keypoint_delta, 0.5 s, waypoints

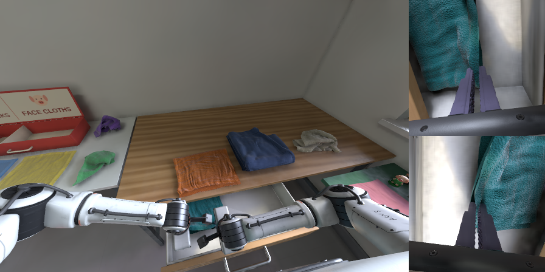R 59 680 183, -7 94 33, -20 -34 92, 6. L -80 644 155, -3 99 12, 21 13 -97, 9. Base. Head -12 42. Camera 1369, 0 67 74, 100 0 0

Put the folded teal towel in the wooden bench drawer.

R497476516506504475508513469 L501501500498499504499500495 B500500500 E501500
